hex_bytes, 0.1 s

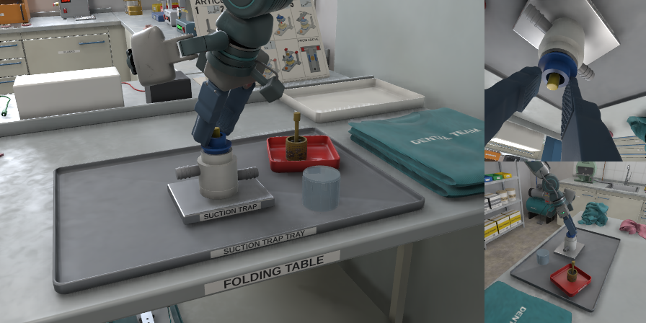R -67 251 682, -35 89 30, -66 0 -75, 30. Base. Camera 379, -1 40 92, 100 3 0

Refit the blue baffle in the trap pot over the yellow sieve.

80C80081C800800800FFF800800800
